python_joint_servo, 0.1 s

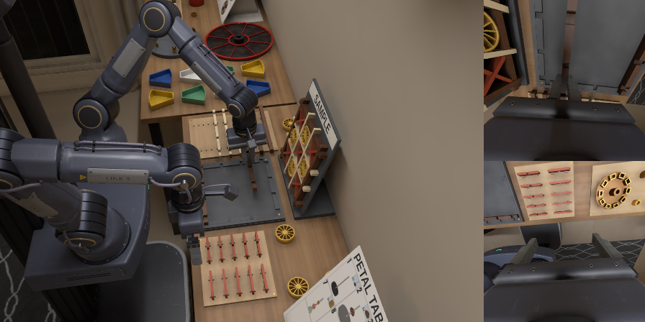R joints 4 -7 1 110 -21 76 1, 322 -308 238, 0 0 -100, 0 -100 0, 110. L joints -11 43 11 95 -36 52 -47, 494 79 63, 6 0 -100, -100 0 -6, 11. Torso joints 433. Base. Camera 372 -904 1073, 7 69 -72, 99 -13 -3
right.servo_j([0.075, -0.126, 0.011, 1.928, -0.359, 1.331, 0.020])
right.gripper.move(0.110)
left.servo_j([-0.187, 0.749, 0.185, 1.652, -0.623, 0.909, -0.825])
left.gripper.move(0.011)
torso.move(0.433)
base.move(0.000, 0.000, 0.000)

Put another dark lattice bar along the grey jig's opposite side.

right.servo_j([0.075, -0.125, 0.010, 1.928, -0.358, 1.331, 0.019])
left.servo_j([-0.262, 0.857, 0.188, 1.502, -0.623, 0.951, -0.785])
left.gripper.move(0.000)
